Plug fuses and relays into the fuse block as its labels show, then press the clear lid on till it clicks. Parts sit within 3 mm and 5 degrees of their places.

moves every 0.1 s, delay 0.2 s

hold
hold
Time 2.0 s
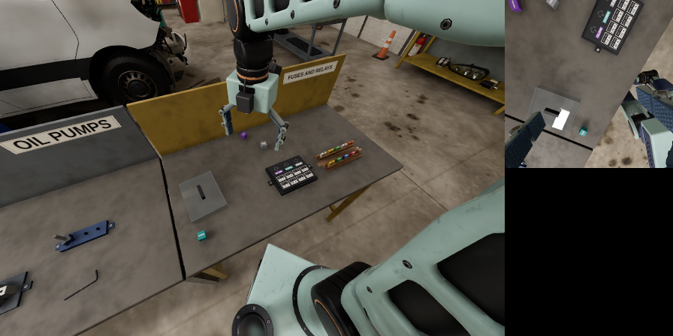C554 R501585335500600501592500460138e536498256

hold
hold
Re505500502
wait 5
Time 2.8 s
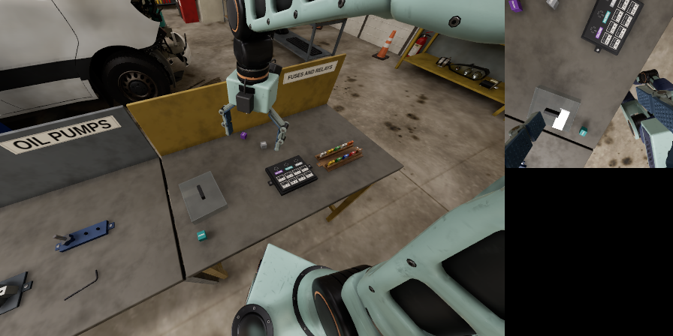C554 R501585335500600501592500460138e537498257

B500500501
B501498506
B503495516
B506491528
B508488538
B511485548
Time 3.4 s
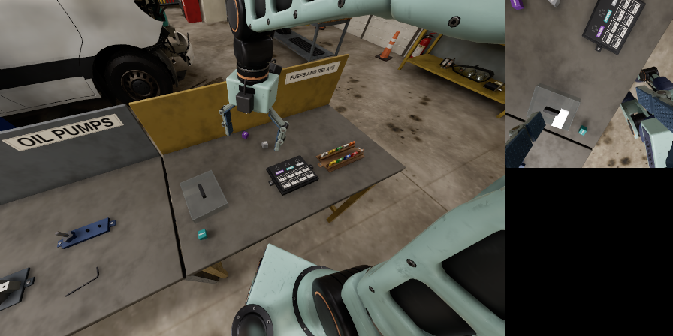C554 R501585335500600501592500460138e538498257

B512482556
B514480563
B515479568
B517478574
B517477577
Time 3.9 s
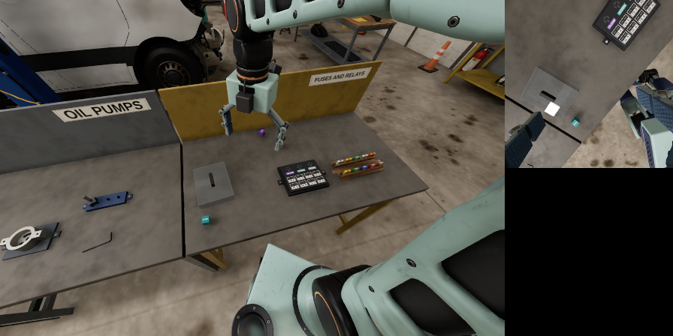C554 R501585335500600501592500460138e537498257

B517476577
B517476578
B517477576
B516478573
B515479567
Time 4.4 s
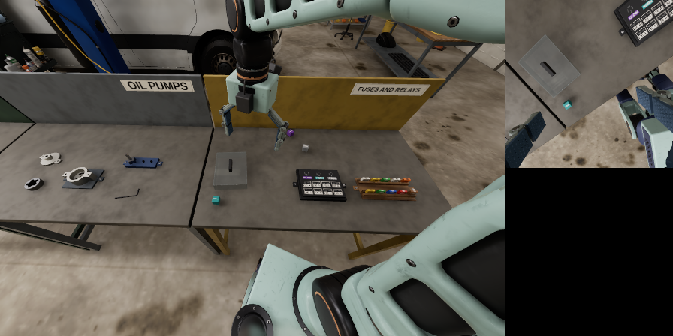C554 R501585335500600501592500460138e538498257

B513481561
B512484554
B510486545
B508489536
B505492526
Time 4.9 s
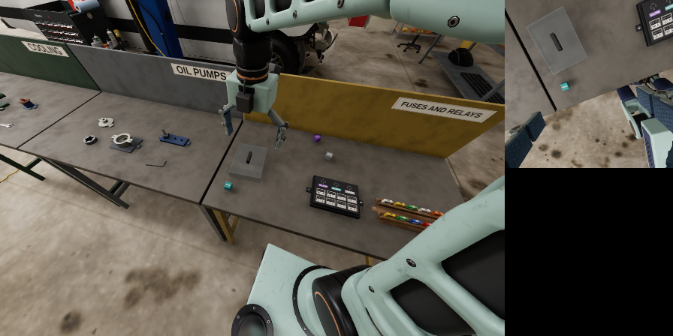C554 R501585335500600501592500460138e538498257

B503495515
hold
hold
hold
hold
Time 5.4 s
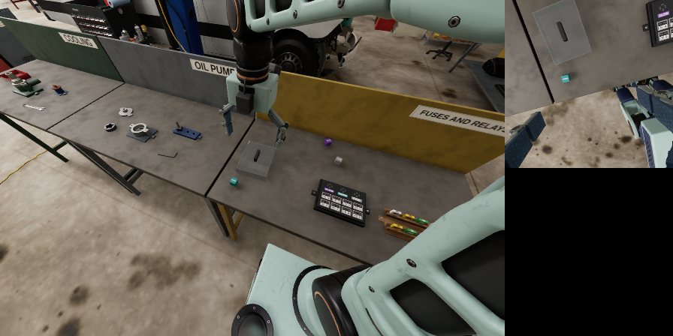C554 R501585335500600501592500460138e537498257

hold
R510500498500504500500
R522500496500509500500
R535500493500513500500
R544500492500517500500
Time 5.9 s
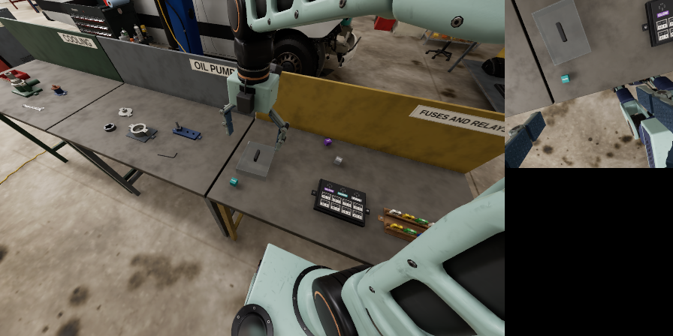C554 R504585334500600501590500456138e538497254

R550500491499519500500
R552500490499520500500
R553502490500521499500
R553504490500521499500
R553506490499521499500
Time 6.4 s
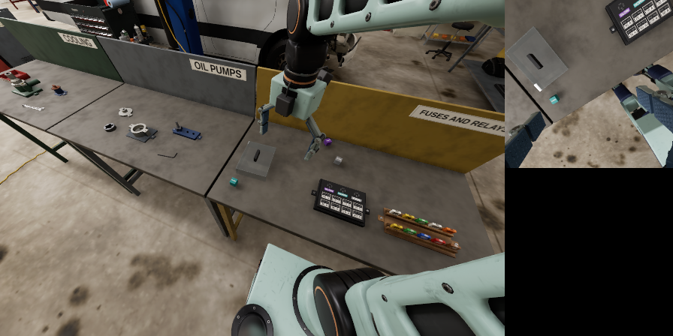C554 R529586329500600501570501429138e542496244

R552509491499520499500
R553513490500520499500
R553516490500521499500
R552518490500520499500
R552521491499520500500
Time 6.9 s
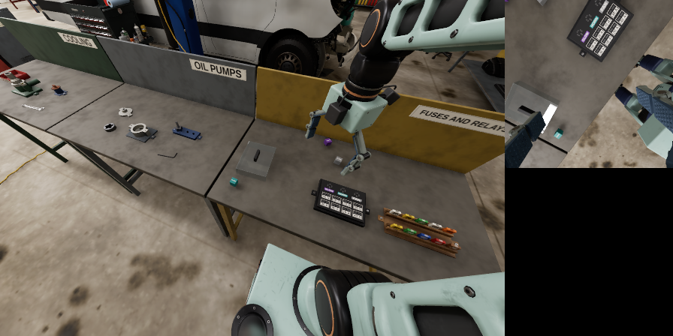C554 R559591324500600501537501407138e544496241

R550523491500519500500
R548527491500518499500
R538530493500515498500
R525529496500510499500
R513519497500505499500
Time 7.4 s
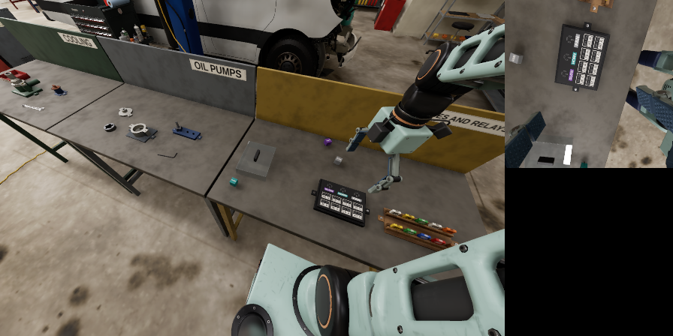C554 R586604319499600500501500400138e548497251

hold
hold
hold
R500500501
hold
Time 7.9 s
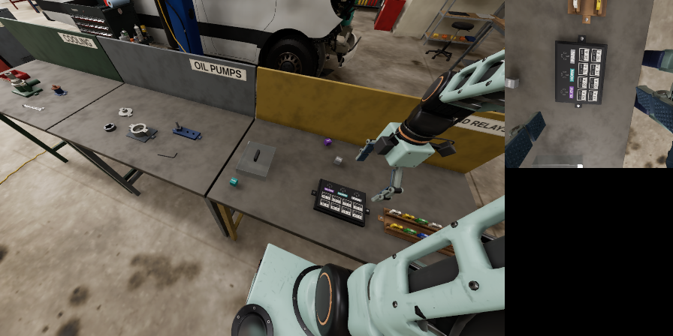C554 R591610318500600500494500400138e549497254

R500500501
hold
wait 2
R510499496500501500460
R522499490500503500460
R534501484500505500460
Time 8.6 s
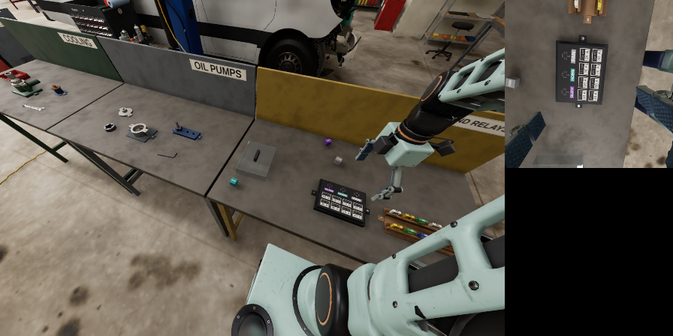C554 R591610318500600500495500400138e549497254

R543504481500505500460
R550507478500506500460
R552511476500507500460
R553514476500507499460
R552516477500506499460
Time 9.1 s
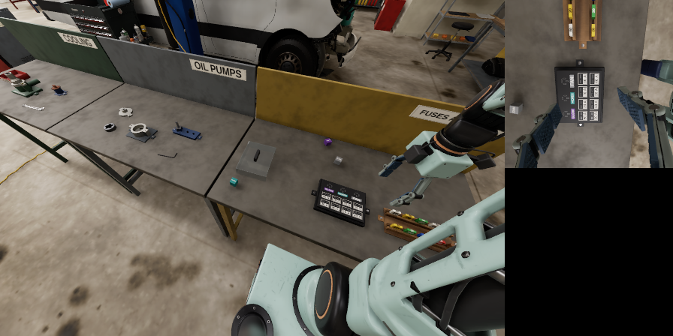C554 R613612308499600500485500401079e557499260

R553518476500507499467
R553521475500507499500
R553523475500507499500
R552525477500506499500
R550528477500506499500
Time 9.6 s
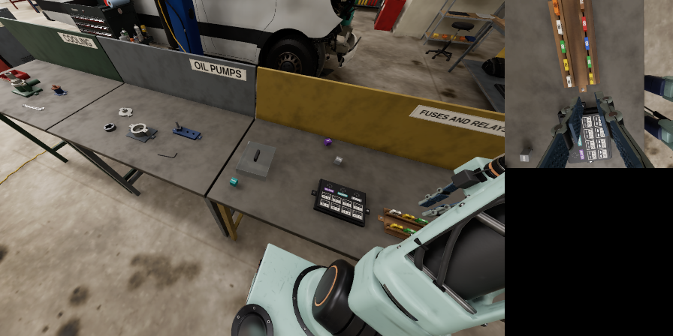C554 R642622294499600500472500404024e575508271

R547531479500506499500
R537533483500505499500
R525533489500503499500
R513529495
R504523500
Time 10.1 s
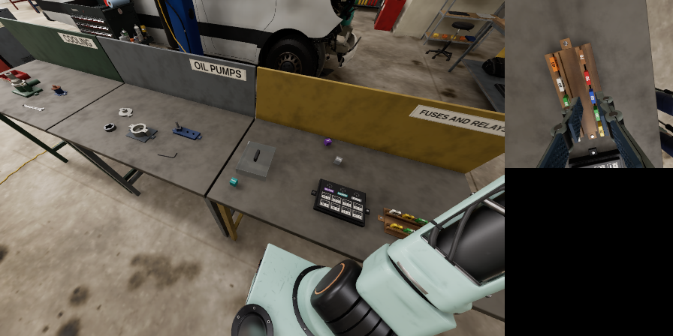C554 R665637284499600500463499407024e592520275

R500512501
hold
R499500500
hold
R500501500
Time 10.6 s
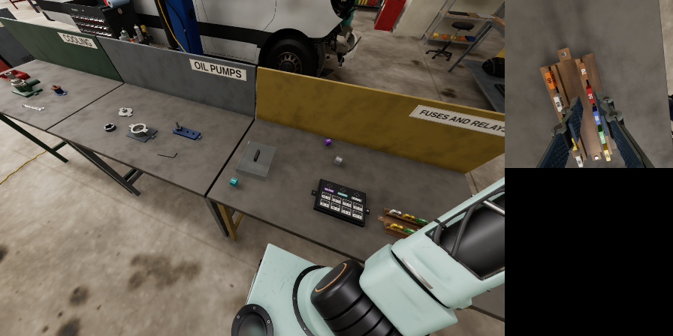C554 R669647282500600500462500408024e599525276

R500505499500501500500
R500510497
R500513498
R501514499
R500510500
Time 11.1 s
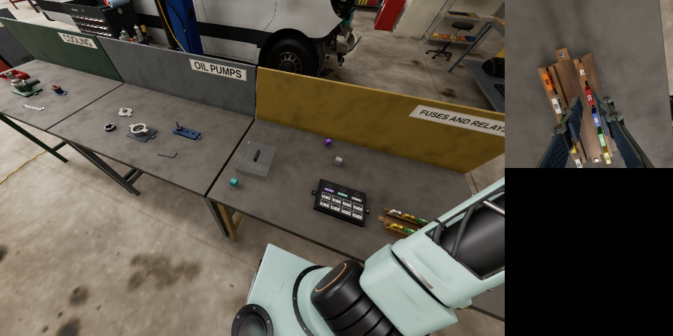C554 R668649282500600500461500408024e599526276

R500506500
R500502500
hold
hold
hold
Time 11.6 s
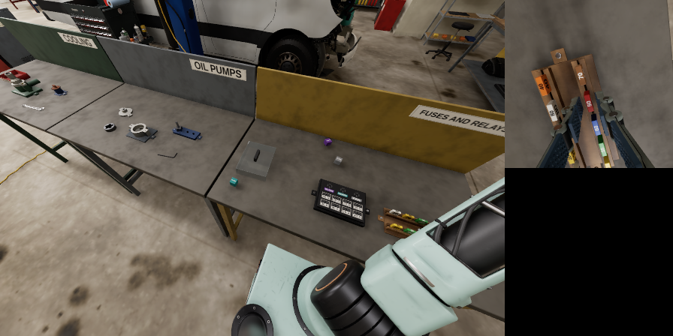C554 R668654282500600500461500408024e601528277

hold
R500500499
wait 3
R500500500500500499476
hold
hold
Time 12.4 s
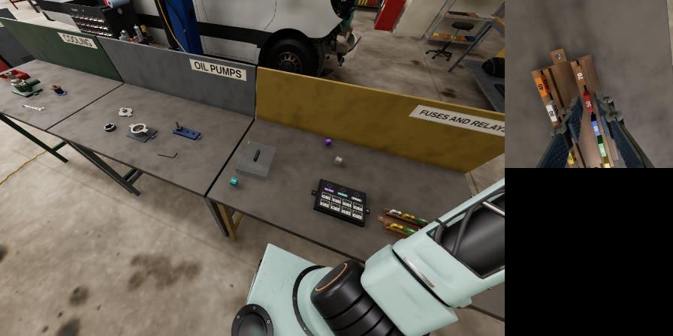C554 R668654281500600500461500408024e601528277

hold
hold
hold
hold
hold
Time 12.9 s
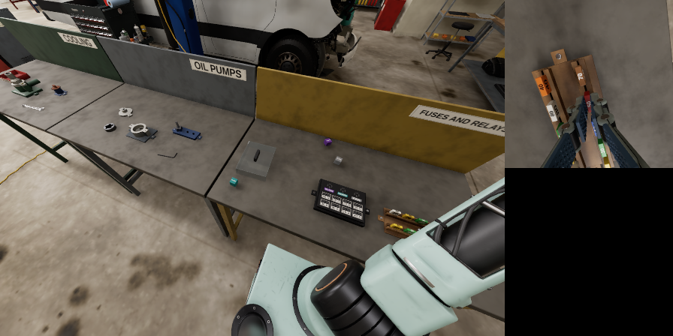C554 R669654281501600500461500408008e601528277

R500496500
R500490500
R500482500
R500476500
R495477503500500501500
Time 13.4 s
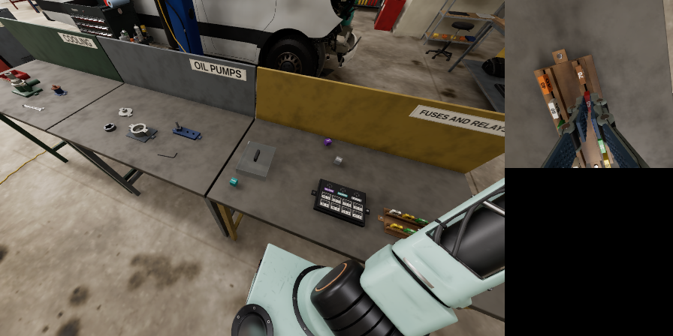C554 R668651281501600500461500408008e600527276

R485486508
R473495515
R462497521
R454497525
R449498527
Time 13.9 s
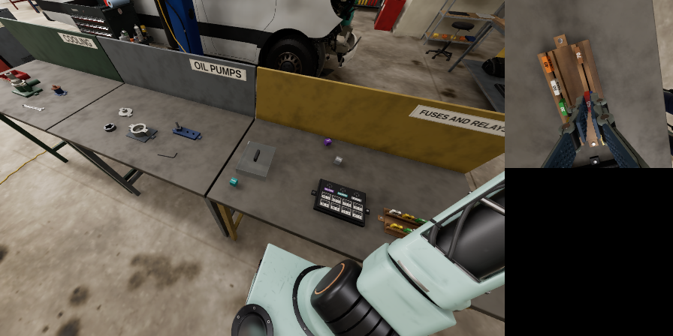C554 R657643287500600500461500408008e589518277

R448500527
R449500527
R449500528
R448500528
R448500528
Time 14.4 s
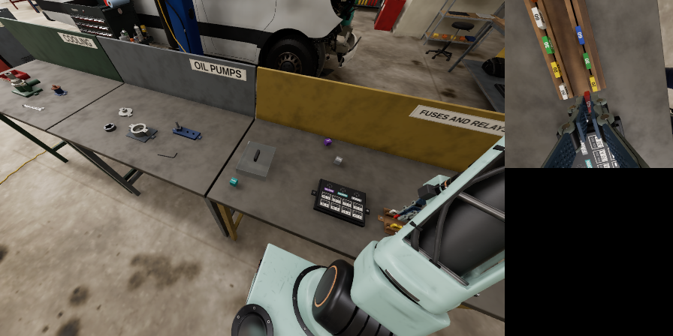C554 R629642303500600500461500408008e572510279

R449500527
R449500527
R448500528
R450502527500500500500
R452505525
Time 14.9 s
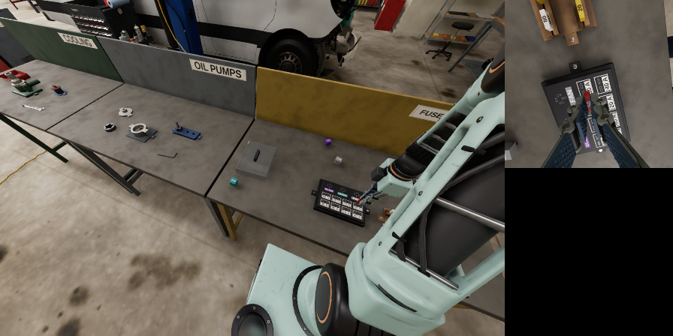C554 R604642316500600500461500408008e560507280

R459509522
R468513517
R480511511
R492505505
hold
